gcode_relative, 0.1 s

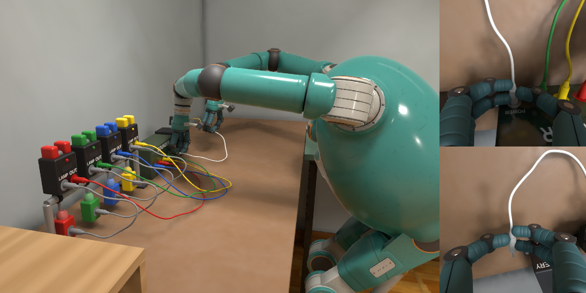R 545 -191 80, 16 -4 -99, 29 96 1, 3, tips 0 -12 129, 12 6 131, -12 10 130. L 618 -18 35, 10 8 -99, 5 99 9, 3, tips 0 12 130, 12 -8 130, -12 -9 131. Base. Camera 159 1069 414, 26 -92 -29, -96 -27 0

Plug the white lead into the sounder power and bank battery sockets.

T1 G91 G1 X0.0 Y0.0 Z0.0 A0.0 B0.0 C0.0 S0.0
T2 G91 G1 X1.3 Y0.3 Z0.2 A0.0 B0.0 C0.0 S0.0
